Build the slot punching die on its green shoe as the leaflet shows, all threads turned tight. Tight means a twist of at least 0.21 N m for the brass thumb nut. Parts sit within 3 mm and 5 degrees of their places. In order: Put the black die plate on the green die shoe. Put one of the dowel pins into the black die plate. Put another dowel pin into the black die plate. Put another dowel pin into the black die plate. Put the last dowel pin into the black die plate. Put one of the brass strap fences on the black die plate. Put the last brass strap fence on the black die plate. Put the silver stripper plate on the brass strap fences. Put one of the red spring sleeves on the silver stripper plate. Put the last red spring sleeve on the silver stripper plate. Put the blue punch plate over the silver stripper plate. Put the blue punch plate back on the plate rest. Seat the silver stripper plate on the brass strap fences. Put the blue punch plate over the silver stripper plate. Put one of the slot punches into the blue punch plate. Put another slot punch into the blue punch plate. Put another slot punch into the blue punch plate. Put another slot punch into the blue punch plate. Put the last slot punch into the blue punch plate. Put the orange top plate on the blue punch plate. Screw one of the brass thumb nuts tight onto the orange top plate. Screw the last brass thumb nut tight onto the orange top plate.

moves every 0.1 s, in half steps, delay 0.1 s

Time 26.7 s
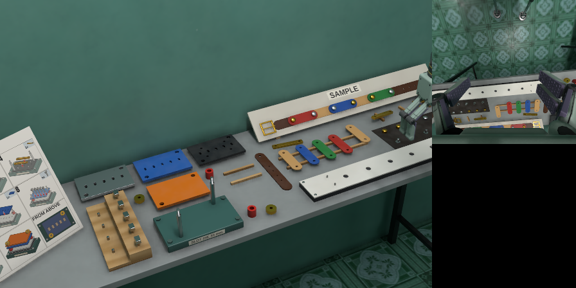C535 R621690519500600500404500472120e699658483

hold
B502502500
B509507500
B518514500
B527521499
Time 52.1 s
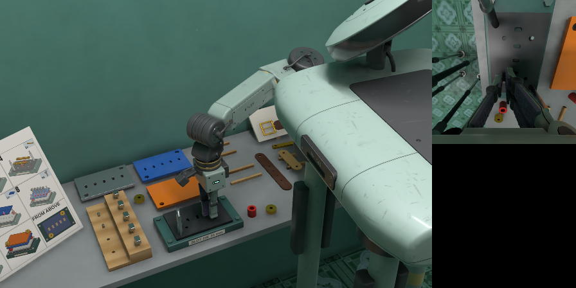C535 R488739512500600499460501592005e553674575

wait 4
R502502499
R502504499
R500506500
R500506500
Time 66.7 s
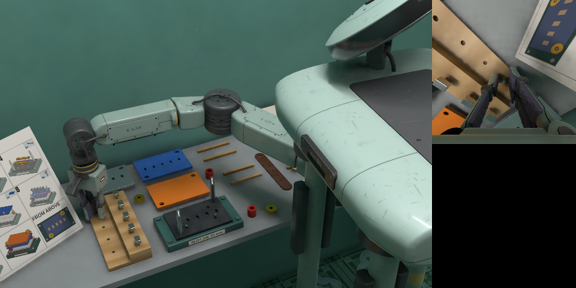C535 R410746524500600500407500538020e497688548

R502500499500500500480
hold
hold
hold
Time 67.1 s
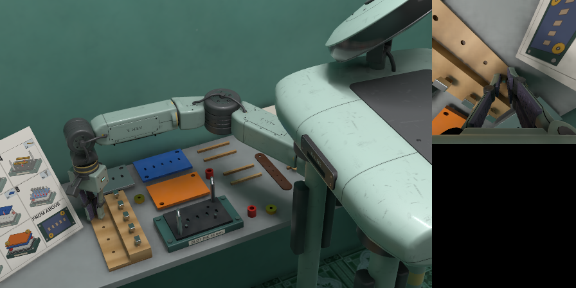C535 R410746524500600500407500538007e498688548

hold
hold
hold
hold
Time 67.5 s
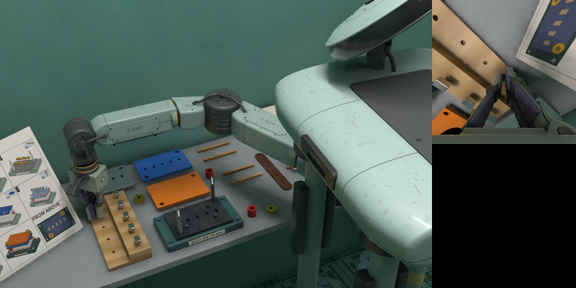C535 R410746524500600500407500538006e497688548

hold
hold
R500478500
R506456500
R527440500500496500500
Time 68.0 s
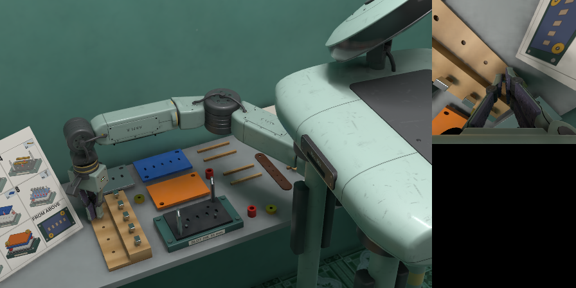C535 R410743524500600500407500538006e498685548

R550438498499494498500
R576444501499492498500
R596454498499490498500
R609462498499490498500
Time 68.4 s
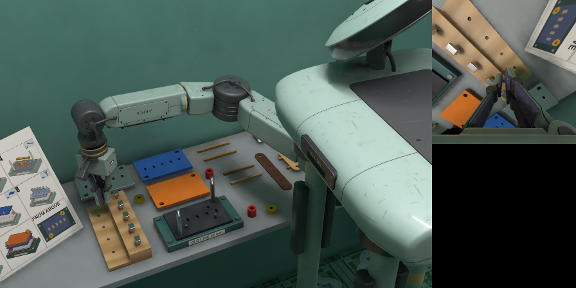C535 R423731524499600501406499533006e509679558

R613472499499490496500
R615482498499488496500
R615490498499488496500e584502544
R615496496499490496500
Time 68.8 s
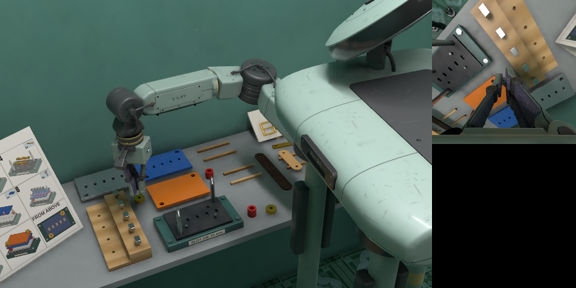C535 R447726523500600501403499525006e527676568

R617504498499490496500
R615514498499488496500
R609526498497488497500
R592540498497490497500
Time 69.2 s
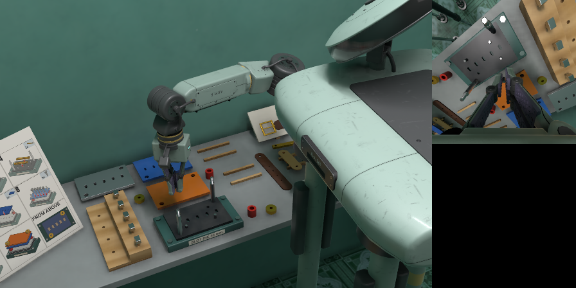C535 R471727523501600501401500517006e547679575

R573550497499494496500
R541550497499496498500
R516542499
R504524501
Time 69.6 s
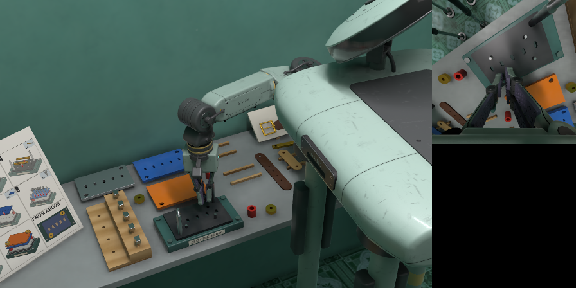C535 R484737522502600500401502512006e555684577

R500508500
hold
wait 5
R502502499
R502506499
